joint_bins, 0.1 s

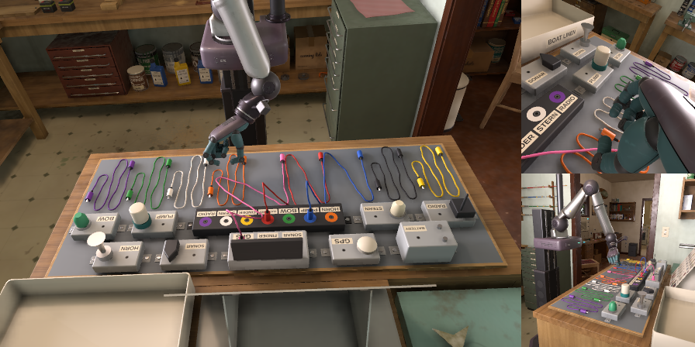R joints 3 50 22 113 82 -61 1, 539 -13 1021, 39 -6 -92, 19 -97 14, 15, tips 17 26 106, 17 69 107, 6 43 74, -10 40 66, -21 39 59. Torso joints 864. Base. Camera 1314 123 1708, -73 -4 -68, 0 100 -6

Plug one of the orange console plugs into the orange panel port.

133 138 125 128 113 132 154 40 128 126 129 127 129 130 127 128 129 128 128 130 128 128 128 128 128 128 128
